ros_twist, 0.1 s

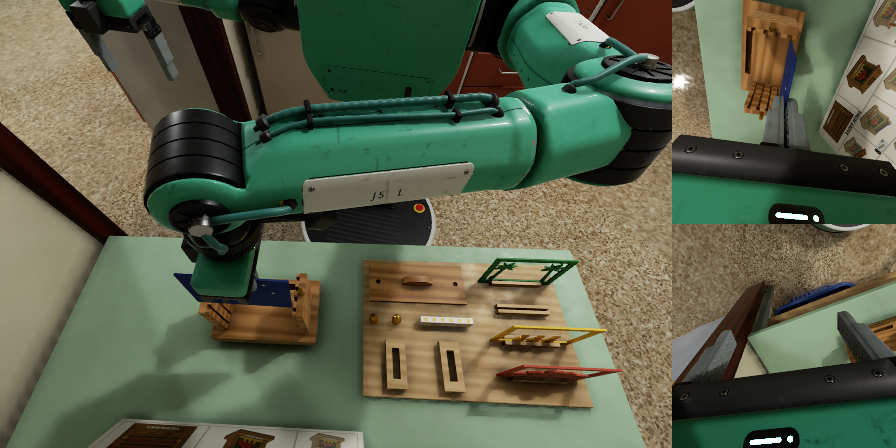R 345 -387 336, 0 0 -100, 0 100 0, 110. L 644 -75 269, 1 -9 -100, 98 21 0, 2. Base. Camera 768 82 656, -51 -15 -85, -25 97 -2

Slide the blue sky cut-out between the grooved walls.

right_twist: {linear: {x: 0.000, y: 0.000, z: 0.000}, angular: {x: 0.00, y: 0.00, z: 0.00}}
right_gripper: {position: 0.110}
left_twist: {linear: {x: -0.001, y: 0.000, z: -0.044}, angular: {x: -0.02, y: -0.03, z: -0.04}}
left_gripper: {position: 0.000}
cmd_vel: {linear: {x: 0.000, y: 0.000}, angular: {z: 0.00}}
